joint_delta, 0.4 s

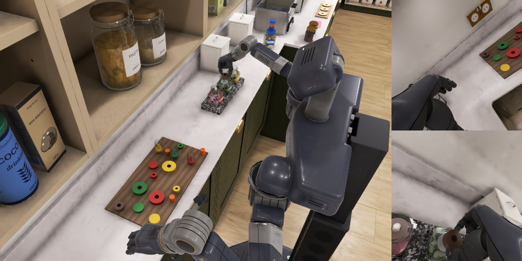R joints 78 78 -69 69 68 -67 5, 520 -573 140, 0 0 -100, 95 -32 0, 20, tips 15 22 125, 15 69 126, 6 45 63, -10 43 56, -22 42 50. L joints 103 71 -39 110 88 -106 -3, 299 457 259, 0 0 -100, -100 0 0, 96, tips 15 12 123, 21 -106 124, 4 -106 125, -13 -107 122, -28 -104 102. Torso joints 626. Base. Camera 37 760 1047, 32 -66 -68, -90 -44 0

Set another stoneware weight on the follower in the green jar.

R500500500500500500500508t500494500i500506500m500500502r500499502l500499502 B500500500
